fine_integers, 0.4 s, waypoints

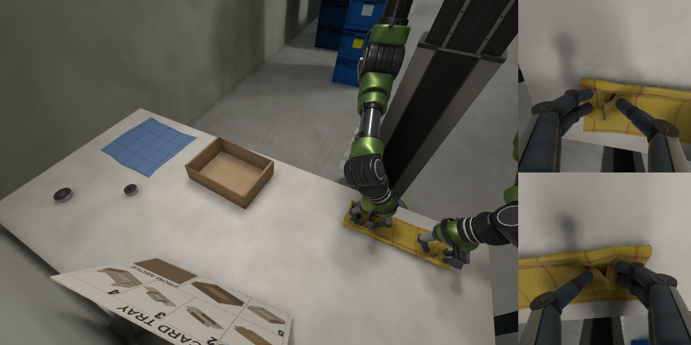R 477 -26 24, -10 -1 -99, 7 -100 0, 32, tips 0 -25 145, 12 24 146, -12 24 146. L 468 171 27, -11 11 -99, 6 -99 -12, 31, tips 0 25 145, 12 -24 146, -12 -24 146. Base. Camera 968 -90 693, -54 -37 -76, -56 83 -2
47735,-2632,2385,31310,1096,-1577,3173,0,-2495,14512,1152,2363,14646,-1151,2413,14627,46837,17122,2682,-30189,-978,1617,3140,0,2456,14491,1151,-2400,14629,-1151,-2388,14638,0,0,0

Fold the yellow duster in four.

47709,-2634,2405,31319,1096,-1579,1770,0,-1763,14511,1151,1550,14648,-1152,1704,14629,46795,16899,2709,-30173,-973,1615,1800,0,1740,14496,1152,-1687,14631,-1152,-1575,14640,6,0,0
